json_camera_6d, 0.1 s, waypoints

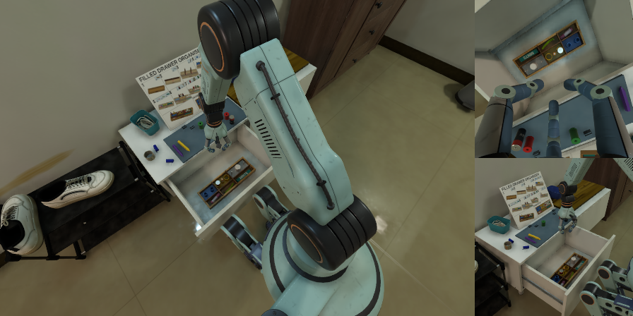R -89 -52 836, 0 57 82, -95 -25 17, 38, tips 0 -27 146, 24 13 146, -23 13 146. Base. Camera 1048, 0 -47 -89
{"arm": {"position": [-0.089, -0.052, 0.836], "rotation": [-0.304, 0.785, -0.540, -0.953, -0.251, 0.171], "gripper": 0.038, "thumb": [0.000, -0.027, 0.146], "index": [0.024, 0.013, 0.146], "middle": [-0.023, 0.013, 0.146]}, "base": [0.000, 0.000, 0.000]}

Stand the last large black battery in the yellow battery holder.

{"arm": {"position": [-0.067, -0.118, 0.861], "rotation": [-0.307, 0.784, -0.540, -0.952, -0.262, 0.159], "gripper": 0.038, "thumb": [0.000, -0.027, 0.146], "index": [0.023, 0.014, 0.146], "middle": [-0.024, 0.013, 0.146]}, "base": [0.000, 0.000, 0.000]}
